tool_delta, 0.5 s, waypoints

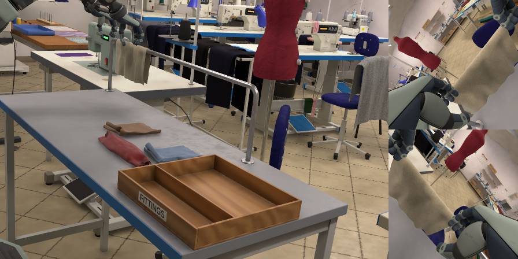R -219 273 1902, 6 100 6, 79 -9 60, 35, tips 12 16 104, 18 63 106, 3 63 106, -10 64 102. L -327 273 2052, 8 99 6, -82 10 -57, 34, tips 13 -16 104, 18 -63 106, 3 -63 105, -10 -64 102. Base. Camera 1354, 3 30 95, 100 -9 0

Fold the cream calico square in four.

R499556495526501500499t500501500i500499500r500500500 L500445495477500499501t499499500i500500500r500500500 B500500500
